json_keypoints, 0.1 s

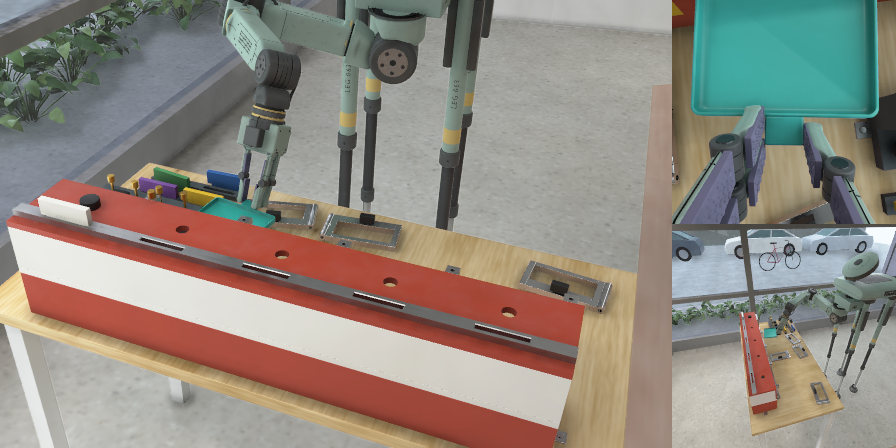R 722 -151 901, 41 -8 -91, -19 -98 0, 28. Base. Camera 1853 359 1679, -79 -24 -56, -30 95 2
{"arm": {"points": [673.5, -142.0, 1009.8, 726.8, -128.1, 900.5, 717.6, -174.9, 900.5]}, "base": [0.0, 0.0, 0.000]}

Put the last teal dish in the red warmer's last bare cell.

{"arm": {"points": [679.8, -142.5, 1008.2, 732.4, -133.4, 899.0, 725.0, -170.7, 899.0]}}
